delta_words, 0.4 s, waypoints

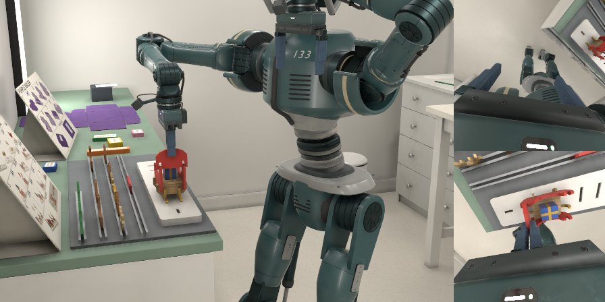R -156 447 1576, 1 100 -1, -25 1 97, 5. L 160 189 1352, 0 100 0, -62 0 78, 110. Base. Camera 620, 0 27 96, 100 1 0

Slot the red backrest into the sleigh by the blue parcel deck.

R down 10 tipaway 1 close 5 L right 0 B500500500
